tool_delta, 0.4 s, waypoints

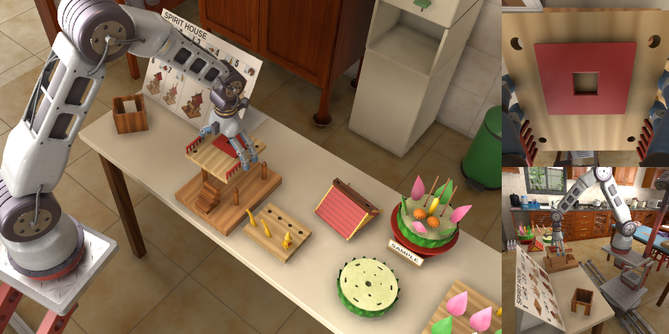R -60 1049 931, -1 100 0, 78 1 -62, 126, tips 18 -80 142, 18 83 141, -18 82 141, -18 -81 141. Base. Camera 1997, 0 77 64, 100 -1 0

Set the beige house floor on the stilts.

R503528524499501504500t500531508i500460510m500456510r500542509 B500500500
